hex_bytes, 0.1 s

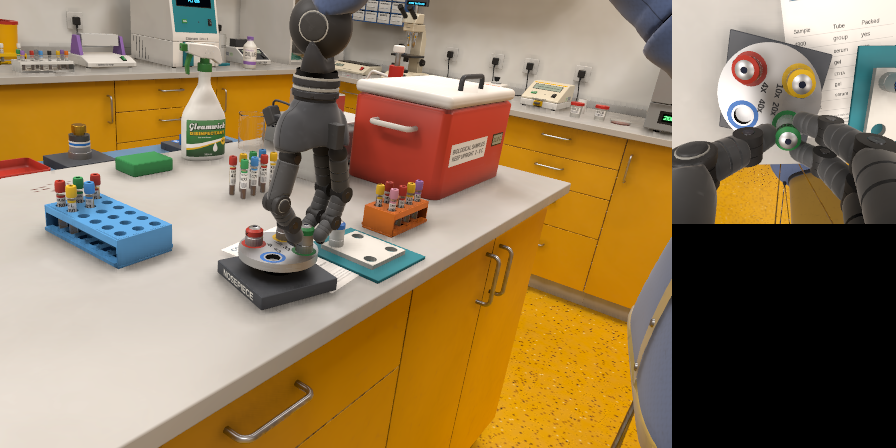R -14 288 723, 1 100 0, 68 0 73, 12, tips 0 -17 176, 15 18 178, -15 16 177. Base. Camera 380, 4 36 93, 99 -10 0

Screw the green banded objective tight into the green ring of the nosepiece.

8008008007E87FBA51FFF800800800800800800800800800800800800
